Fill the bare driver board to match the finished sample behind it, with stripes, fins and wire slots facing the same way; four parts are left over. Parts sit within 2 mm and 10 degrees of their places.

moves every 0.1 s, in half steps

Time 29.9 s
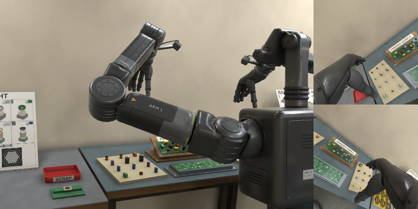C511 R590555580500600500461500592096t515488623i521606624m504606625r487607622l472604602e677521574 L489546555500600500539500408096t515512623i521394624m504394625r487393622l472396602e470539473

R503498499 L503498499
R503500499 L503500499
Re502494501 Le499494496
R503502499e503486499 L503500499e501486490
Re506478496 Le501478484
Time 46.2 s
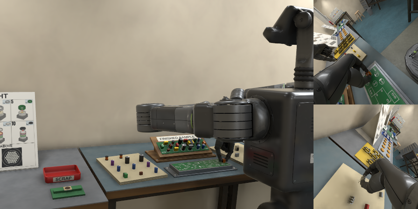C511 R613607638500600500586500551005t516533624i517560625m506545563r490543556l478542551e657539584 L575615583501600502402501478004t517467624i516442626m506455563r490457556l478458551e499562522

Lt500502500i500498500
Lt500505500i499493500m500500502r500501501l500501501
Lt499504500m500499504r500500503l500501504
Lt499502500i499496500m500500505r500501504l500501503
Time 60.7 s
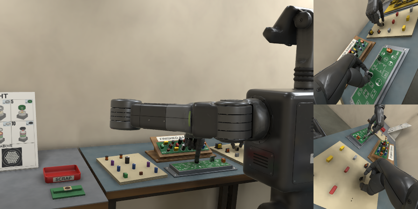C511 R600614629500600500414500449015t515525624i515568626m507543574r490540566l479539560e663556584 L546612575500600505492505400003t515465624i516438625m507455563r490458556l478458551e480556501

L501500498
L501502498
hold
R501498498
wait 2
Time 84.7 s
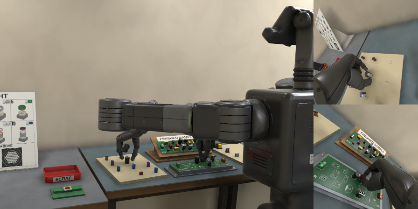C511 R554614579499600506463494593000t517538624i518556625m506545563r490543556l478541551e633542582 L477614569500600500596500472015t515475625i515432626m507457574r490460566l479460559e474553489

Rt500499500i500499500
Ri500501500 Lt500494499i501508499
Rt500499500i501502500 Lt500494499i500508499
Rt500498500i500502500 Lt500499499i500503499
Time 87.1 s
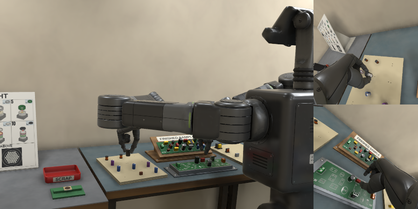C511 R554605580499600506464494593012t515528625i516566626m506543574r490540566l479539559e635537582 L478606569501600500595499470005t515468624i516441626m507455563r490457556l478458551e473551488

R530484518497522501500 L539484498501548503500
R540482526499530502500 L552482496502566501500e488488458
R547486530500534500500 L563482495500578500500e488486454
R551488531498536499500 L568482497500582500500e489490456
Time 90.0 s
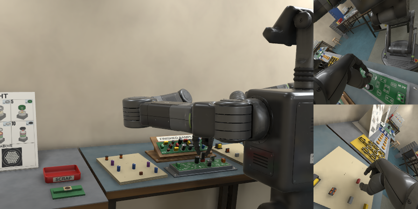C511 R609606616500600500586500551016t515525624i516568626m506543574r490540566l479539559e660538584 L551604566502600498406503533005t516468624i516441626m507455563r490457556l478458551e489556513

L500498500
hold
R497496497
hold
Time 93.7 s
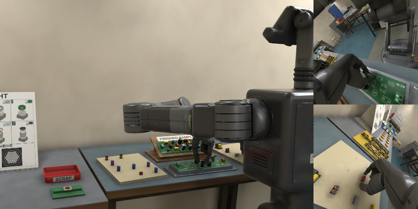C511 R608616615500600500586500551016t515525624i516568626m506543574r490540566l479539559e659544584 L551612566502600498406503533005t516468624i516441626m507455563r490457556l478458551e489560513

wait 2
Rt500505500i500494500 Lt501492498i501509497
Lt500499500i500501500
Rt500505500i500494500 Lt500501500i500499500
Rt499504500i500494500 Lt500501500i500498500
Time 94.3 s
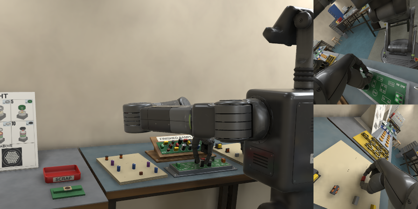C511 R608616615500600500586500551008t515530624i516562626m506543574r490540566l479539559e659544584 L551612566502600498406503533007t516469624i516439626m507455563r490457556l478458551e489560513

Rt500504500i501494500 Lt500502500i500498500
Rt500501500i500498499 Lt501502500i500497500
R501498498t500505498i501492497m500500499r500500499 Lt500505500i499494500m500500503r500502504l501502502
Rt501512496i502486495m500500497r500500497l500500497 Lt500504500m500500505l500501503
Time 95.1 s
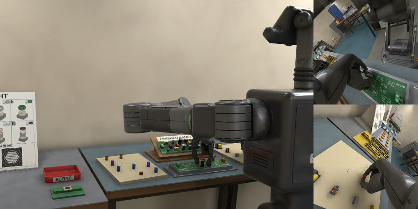C511 R608616615500600500586500551005t515532624i516559625m507544570r490540562l479540556e659544584 L551612566502600498406503533016t515474624i515432626m507455570r490459563l478460556e489560513

R501482498t502516495m500500497r500500497l500500498 L501478498m500500502r500500502
R501470498m500500497l500500498 L501462498m500500502r500500502e499478504
R501464498m500500497r500501497l500500498 L501456498m500500502l500500502
R501464498 L500458500r500501501
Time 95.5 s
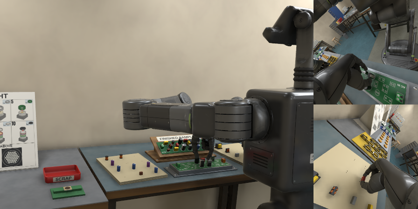C511 R608612615500600500586500551005t515531624i516559625m507544566r490540559l479540553e660541584 L551606566502600498406502533016t515474624i515432626m506456572r490459565l478460558e489557513

R499474497m500500497r500501498l500501498 L501472498m500501501l501500501
L501484498m500501501l501501501
L501494498500502500500
Rm500501499r500501499l500501499 Lm500500501
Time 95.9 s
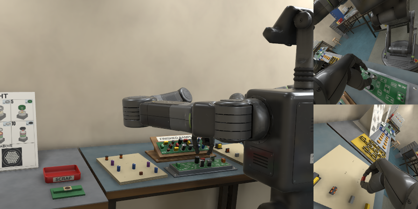C511 R608609615500600500586500551005t515531624i516559625m507544564r490541557l478541552e660540584 L551603566502600498406503533015t515474624i515432626m506457574r490460566l479461560e489555513

L501498498
R499496496 L499498497500498500500t500498500i500503499
R487490487500492500500r500501499e492488499 L488492492500494500500t500495499i500506498l500500499
R471484478500482500500 L475486488500488500500t500498500i500502500l501500500
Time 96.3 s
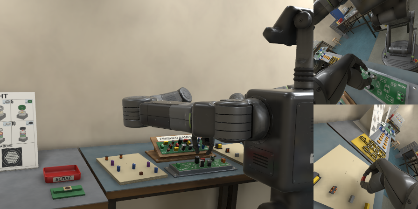C511 R608608615500600500585500552005t515531624i516559625m507545563r490542556l478542551e660539584 L550602566502600498405503532012t515472624i516435625m506456574r490460566l479461560e488555512

R448478460500466500500 L453482476502480501500t500496499i500504499m500500499l500500499
R428478445500454500500 L435484468502472501500t501490498i501509498m500500497r500500497l500500498
R414478434500444500500 L421488464502468501500t500501500i500499500m500500501r500500501l500500501e450488421
R409482430500442500500 L416494462500466500500i499496501m500500501r500500501l500500501e454488416
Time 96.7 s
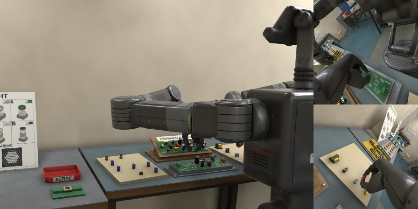C511 R595605606500600500567500574005t515531624i516559625m507545563r490542556l478542551e654536584 L538600561502600500401502516002t516466623i516441624m506457573r490460564l479461558e479554500

R410488428499442502500 L416498462499466502500m500500502
R410492428499442502500e443490494 L418502463499466502500
R409494430499442502500e444488492 L419502463499466502500
R409494430499442502500e442490490 L418506463500464500500
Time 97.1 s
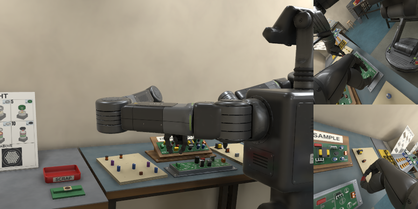C511 R576603592500600500532500595005t515531624i516559625m507545563r490542556l478542551e643534583 L521600554501600500400501492011t515472624i515435625m506456574r490460566l478461560e472553483

R411496431499442502500e445494488 L418506463500464500500
R412500429497442501500e447502489 L418510463499466502500
R413504432497442501500e446504486 L421514466499466502500
R416506435499444502500e448506485 L425516467499468502500
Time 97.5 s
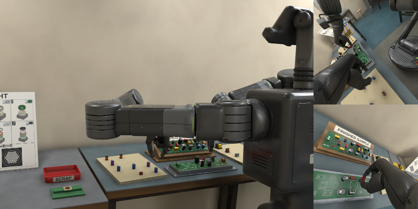C511 R558603578500600498493502600005t515531624i516559625m507545563r490542556l478542551e631534581 L504602547501600500405501469011t515472624i515435625m506456575r490460566l478461560e469552467

R426510444499450502500e451506484 L436518471499470502500
R440512453499460502500 L449518475499476502500
R462512469499474502500 L467514485499484502500
R480508483499484502500 L482506492499492502500
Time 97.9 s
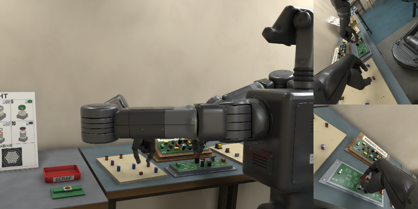C511 R545606569501600498466502594005t515531624i516559625m507545563r490542556l478542551e623535578 L493606542500600500412500453011t515472624i515435625m506456575r490460566l478461560e468552458

R494504494 L495502496500496500500
hold
R503498499499500502500
hold
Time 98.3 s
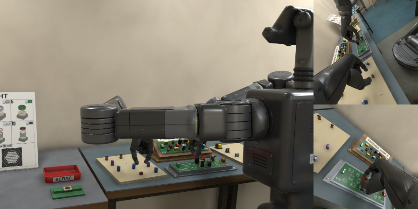C511 R544606568500600498463502593005t515531624i516559625m507545563r490542556l478542551e623536578 L492607542501600500413500451011t515472624i515435625m506456575r490460566l478461560e468552457

hold
Rt503517495r499501500
hold
R504496501 L504496501
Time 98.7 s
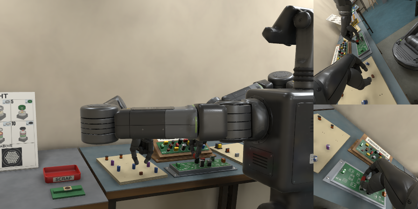C511 R544607568500600498463502593005t516532624i516559626m507545563r490543556l478542551e623536578 L492607542501600500413500451011t515472624i515435625m506456575r490460566l478461560e468552457

hold
hold
hold
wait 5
R503510497503496499500 L503508499
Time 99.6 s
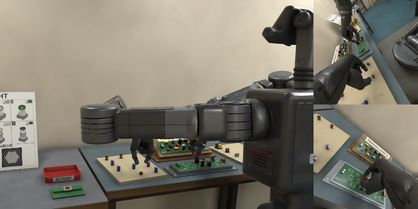C511 R544606569500600498463502593005t516532624i516559626m507545563r490543556l478542551e623536578 L492607542501600500413500452011t515472624i515435625m506456575r490460566l478461560e468552457

R503520497503494499500 L503520499
R503526497503492499500 L503532499
R503522499 L503534499
R503516499 L503530499
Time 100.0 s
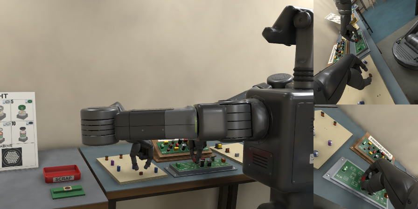C511 R544611568501600499459501591005t516532624i516559626m507545563r490543556l478542551e623538578 L492613542501600500413500452011t515472624i515435625m506456575r490460566l478461560e468554458

R503510499 L503524499
R503506499 L503516499
R504506501 L503510499
R504506501
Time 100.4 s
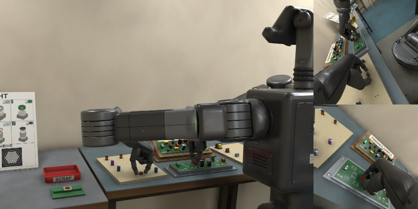C511 R544613569501600499459501591005t516532624i516559626m507545563r490543556l478542551e623540578 L492617542501600500413500452011t515472624i515435625m506456575r490460566l478461560e469555458

hold
R503500499
hold
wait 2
R503502499
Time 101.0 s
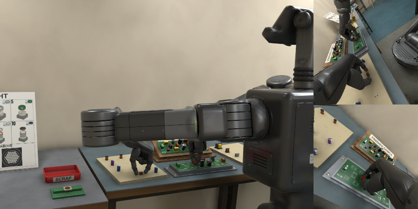C511 R544614569501600499459501591005t516532624i516559626m507545563r490543556l478542551e623540579 L492617542501600500413500452011t515472624i515435625m506456575r490460566l478461560e469555458

hold
R503502499
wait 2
Rt501513496i502487496 Lt500498500i500501500
Rt500504499i500496499 Lt500496500i500504500
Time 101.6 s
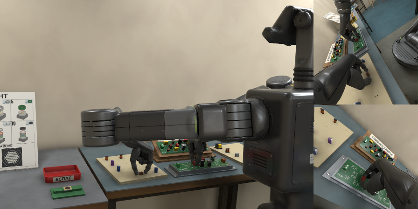C511 R544614569501600499459501591006t516532624i516560626m507545563r490543556l478542551e623541579 L492617542501600500413500452010t515471624i515436625m506456574r490460566l478461560e469555458

Rt500499500i500501500
Rt500499500 Lt500497500i500504500
Rt500498500i500501500 Lt500497500i501504500
Rt500498500i500502500 Lt500497500i501504500
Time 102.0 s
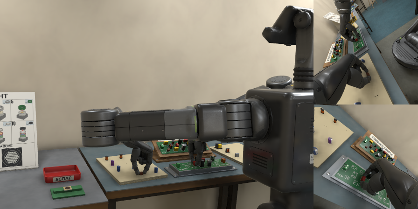C511 R544614569501600499459501591009t516529624i516561626m507545563r490543556l478542551e623541579 L492617542501600500413500451003t515467624i516441625m506457574r490460566l478461560e469555458

Rt500494500i499507500m500500502r500499501l500499501 Lt500497500i501504500
Rm500501504r500500503 Lt500499500i500502500
Rt500498500m500499507r500499504l501498505 Lt501493498i501508497m500500498r500500498l501500498
Rt499501500m500499504r501497504l501499503 Lt501486495i502514494m500500497r500500497
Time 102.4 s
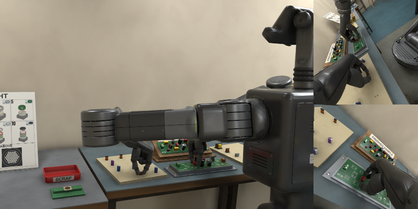C511 R544614568501600499459501591017t516525624i515568626m507544569r490542559l478540554e623541579 L492617542501600500413500452001t515466624i516443625m506456573r490460565l479461559e469555458

Rm500498505r500498506l501499506 Lt501484494i502515494m500500497r500500497l501499497
R503492499m499499504r500499505 L503494499t501483494i502515494m500500497r500500497
R503484499l500499504 L503488499m500500497r500500497l501500497
R503470499m500500502r500500502l500500502e501478498 L503476499t502485495m500500497r500500497l500500498
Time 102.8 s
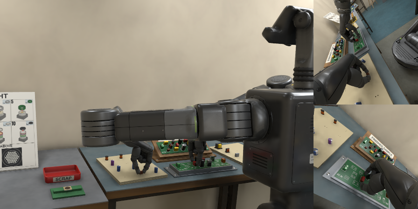C511 R544613568501600499459501591015t515526624i515569626m506543573r490540565l478539559e623540579 L492616542501600500413500451000t515465624i516443625m506456570r490460561l479460555e469555458

R502458501m500501502 L503468499m500500497r500500497l500500498
R502456501 L503464499m500500497r500499497l500500498
R503462499 L502468501
R503478499 L502478501m500500497r500499498l500499498
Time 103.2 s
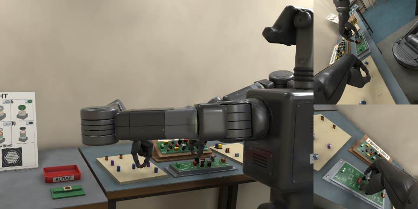C511 R544605568501600499459501591015t515526624i515569626m506544574r490540566l478539560e624535578 L492610542500600500413500451000t515465624i516443625m507456566r490459558l479460553e468553457

hold
hold
L503498499m500499498r500499499l500499499
hold
R505490504500498500500t500495500i500504499 L508494501
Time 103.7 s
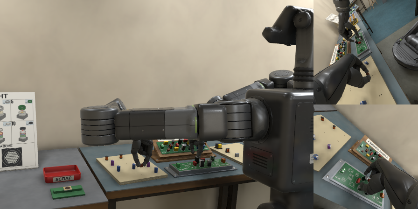C511 R544605569501600499459501591015t515526624i515569626m506544574r490540566l478539560e624535578 L492609542501600500413500451001t515465624i516443625m507455563r490458557l478459551e468553457

R510478514 L514488502m500500499r499499499
R520464536 L527482509502502501500
R533456559500498500500i500501500e554472514 L541478516e499494515
R545456580500496500500e573474515 L554478522500502500500e498492525
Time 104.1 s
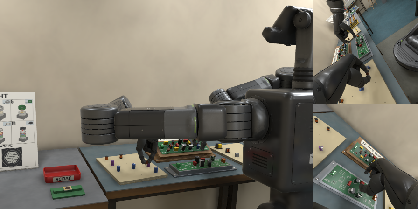C511 R548598577501600499457501590022t515521624i515572625m506544574r490540566l478539560e630532580 L498606544500600501412501452001t515465624i516443625m507455563r490458556l478458551e468553459

R552462593502494501500e581482516 L560480522501502498500e500492527
R554474598e580492513 L564484523
R554482600499496502500 L562488522501502498500
R554490600500496500500 L564492523501504498500
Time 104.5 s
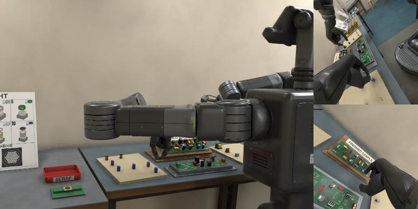C511 R559594596501600499454501589022t515521624i515572625m506544574r490540566l478539560e646529583 L510604549502600500411501454001t515465624i516443625m507455563r490458556l478458551e468552465

R555496602500496500500 L564492523
R555502602502496501500e560512503 L564494523501502498500
R555510602501496503500e550514502 L564498523501502498500
R553518597502496501500 L564502523t503484494r500499500
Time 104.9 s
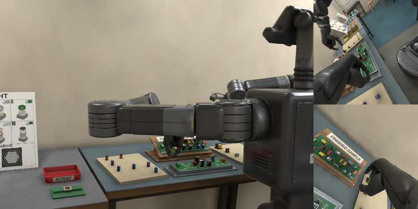C511 R569595616500600500452500588022t515521624i515572625m506544574r490540566l478539560e658532583 L523604554503600500411503455001t515465624i516443625m507455563r490458556l478458551e469553473

R553526595500496500500 L562506522501502498500
R547534583502496501500 L556510521501502498500
R537538567 L547514517
R527534545502498501500 L534512511503502499500
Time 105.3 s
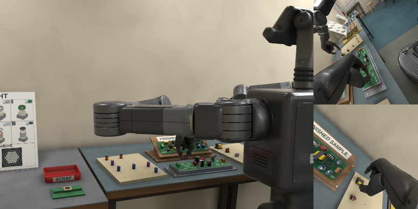C511 R578602632500600500450500586022t515521624i515572625m506544574r490540566l478539560e663538584 L533606558504600500410503456000t516465624i516443625m507455563r490457556l478458551e471554481

R517524526 L520508504
R509512511 L510504501
L504502499500500500500
hold
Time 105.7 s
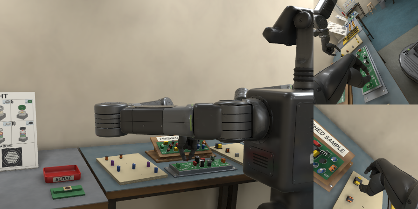C511 R579605634500600500449500586022t515521624i515572625m506544574r490540566l478539560e664540584 L535607558504600501410504457000t516465624i516443625m507455563r490457556l478458551e472555483

R501498498
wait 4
R499498497 L499498497
hold
hold
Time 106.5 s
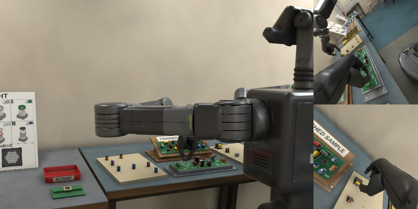C511 R579605634500600500449500586022t515521624i515572625m506544574r490540566l478539560e664540584 L534607558504600501410504457000t516465624i516443625m507455563r490457556l478458551e472555483

hold
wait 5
R501508498 L503508499
R503520497 L503518497
R503532497e496510501 L501524496e501504503
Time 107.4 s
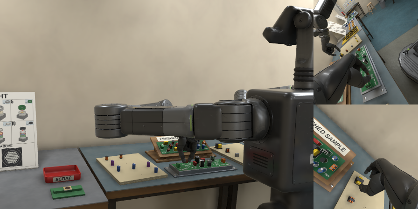C511 R579608634500600500449500586022t515521624i515572625m506544574r490540566l478539560e663541584 L534610558504600501410504457000t516465624i516443625m507455563r490457556l478458551e472556483

R503534499 L501522498
R501530498 L500516500
R501526498 L501512498
R501516498 L502506501
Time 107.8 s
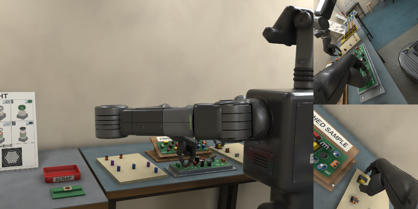C511 R579614634500600500449500586022t515521624i515572625m506544574r490540566l478539560e663544584 L534613558504600501410504457000t516465624i516443625m507455563r490457556l478458551e472557483

R501510498 L502504501t501485495
L502504501
R501500498 L501504498
hold
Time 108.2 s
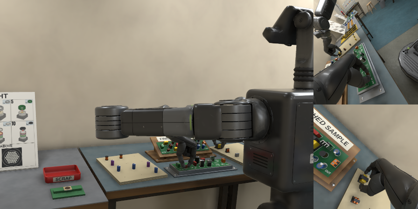C511 R579615634500600500449500586022t515521624i515572625m506544574r490540566l478539560e662545584 L534614558504600501410504457001t515465624i516443625m507455563r490457556l478458551e472558483

hold
hold
L503500499
L501502498
L501502498
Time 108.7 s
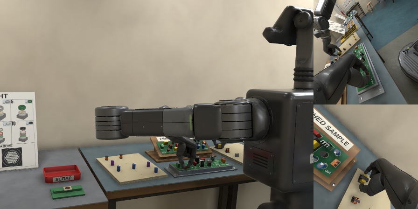C511 R579615634500600500449500586022t515521624i515572625m506544574r490540566l478539560e662545584 L534615558504600501410504457001t515465624i516443625m507455563r490457556l478458551e472558483

hold
hold
Rt500505500i500496500 Lt501492498i501508498
Lt500501500i500501500
Rt500505500i500496500 Li500499500
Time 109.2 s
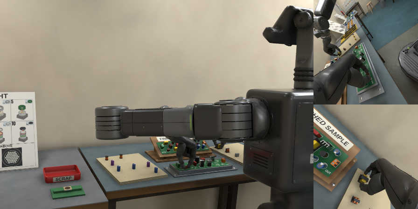C511 R579615634500600500449500586016t515525624i515569625m506544574r490540566l478539560e662545584 L534615558504600501410504457002t515466624i516442626m507455563r490457556l478458551e472558483

Rt500504500i500496500 Lt500502500i500499500
Rt500504500i500496500 Lt500502500i500498500
Rt500504500i500496500 Lt500503500i500498499
Rt500501500i500499500 Lt500505500i499497499
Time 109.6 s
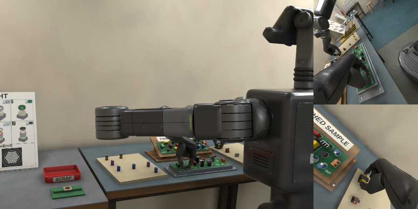C511 R579615634500600500449500586012t515528625i515567626m506544574r490540566l478539560e662545584 L534615558504600501410504457004t515467623i516440625m507455563r490457556l478458551e472558483

Rt501507498i501493498m500500499r500500499l501500499
Rt501513496i502487496m500500497r500500497l501500497 Lt500505500
Rt501517495i502484495
R501496498t501516495m500500497r500500497l501500497 L503496499t500503501
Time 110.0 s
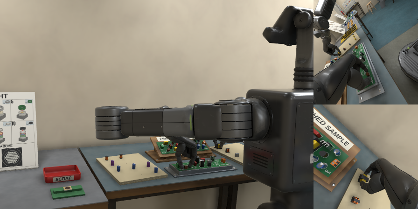C511 R579615634500600500449500586010t515530624i516565625m506544572r490540563l479539557e662545584 L534615558504600501410504457009t515471623i515438625m507455563r490457556l478458551e472558483

R501492498i502484495m500500497r500500497l501500498 L503490499
R501482498m500500497l500500498 L501478498
R503470499m500500497r500500497l500500498 L501464498t500499500i500499500m500500502r500501502l500501502
R503464499 L501456498m500501507r500500504l500501503
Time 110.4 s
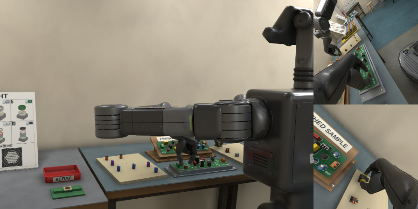C511 R579611634500600500449500586010t515530624i515565625m506544568r490540560l479539554e663543584 L534611558504600501410504457011t515472624i515437625m507455564r490458557l478459552e472557483

R503464499m500500497r500501497l500501498 L503458499i500498501m500500506r500501503l501503504
R501474498 L503470499m500502505r500502506l501501505
Rm500500497r500501498l500501498 L503484499m500502504
R501496498 Lm499500505r500500503l500499503
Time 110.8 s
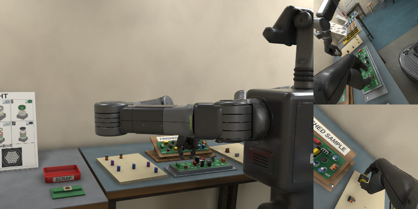C511 R579608634500600500449500586010t515530624i515565625m506544565r490541557l478541552e663541584 L534606558504600501410504457010t515472624i515435626m507458571r490460564l478461558e472555483

Rm500501498r500501499l500501499 Lr500500502l500500502
Lm500499502r500500502
R501494498500498500500 L498498499i500499500m500500501
R499480491500488500500m500500499r499501499l500501499 L486492504500494500500
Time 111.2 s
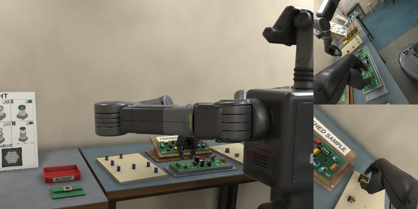C511 R579607634500600500448500586010t515530624i515565625m506545563r490542557l478541551e663541584 L534606558504600501410504457011t515471624i516435626m506457574r490459565l478461559e472555483

R496462480499478502500e511480497 L467484510500484500500
R487444456499460502500 L441478521499468502500
R481432431500446500500 L417478530499458502500
R471436408502436501500 L400484537499450502500e492484472
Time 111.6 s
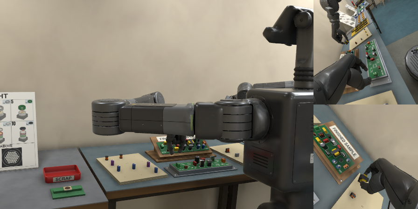C511 R576596624500600500426500567010t515530624i515565625m507545563r490542556l478542551e667537583 L521602563503600501422503438011t515471624i516434626m506457574r490459566l478461559e471553479

R467448395502432501500 L393488539499448502500e494484479
R465468388500432500500 L391494538499446502500e495486482
R464480383497430501500 L390498540499446502500
R463496383497430501500 L393500539499446504500
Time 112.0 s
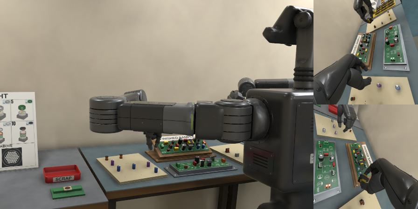C511 R568591602499600501404499527010t515530624i515565625m507545563r490542556l478542551e669536582 L499601572502600501450502414011t515471624i516434626m506457574r490459566l478461559e470550475

R463510383497430501500e475520506 L392504541499448504500
R466530390500434500500 L395506539499448504500
R470544398500436500500 L400510537499450502500
R477554417497442501500 L414514533499456502500
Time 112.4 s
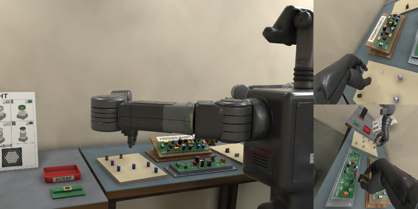C511 R561597582499600501402499482010t515530624i515565625m507545563r490542556l478542551e663541584 L478603579501600500482501402011t515471624i516434626m506457574r490459566l478461559e470550478

R484554440497452501500 L432516526499464502500
R492542466499468502500 L456514517499476502500
R497526482500482500500 L476510509499484502500
R500510494500492500500 L492504504
